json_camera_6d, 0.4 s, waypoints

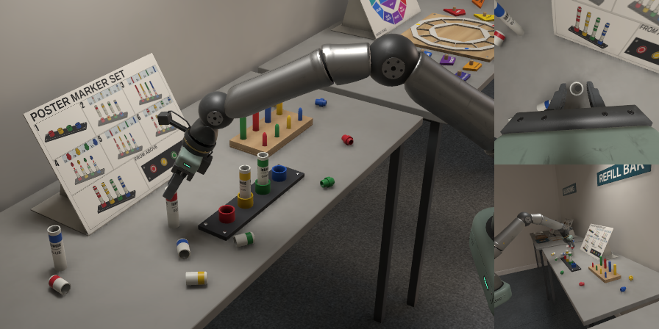R -166 51 1556, -47 73 50, 13 -50 85, 39. Base. Camera 1712, -1 -86 -51
{"arm": {"position": [-0.166, 0.051, 1.556], "rotation": [-0.872, -0.468, -0.143, 0.129, -0.502, 0.855], "gripper": 0.039}, "base": [0.000, 0.000, 0.000]}

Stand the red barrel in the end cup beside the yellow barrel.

{"arm": {"position": [-0.169, 0.043, 1.546], "rotation": [-0.873, -0.467, -0.143, 0.129, -0.502, 0.855], "gripper": 0.000}, "base": [0.000, 0.000, 0.000]}
